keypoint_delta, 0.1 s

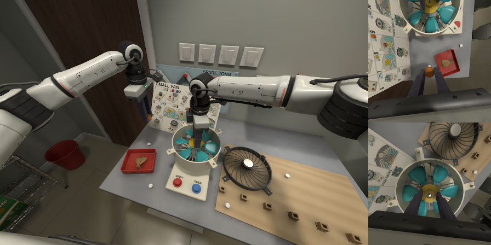R 53 425 346, 0 100 0, 8 0 -100, 44. L -165 357 427, 0 100 0, -20 0 -98, 29. Base. Head 10 42. Camera 585, 0 67 74, 100 0 0

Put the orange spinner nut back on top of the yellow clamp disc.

R500490500501501500501501500 L511502496505499529494499473 B500500500 E501500
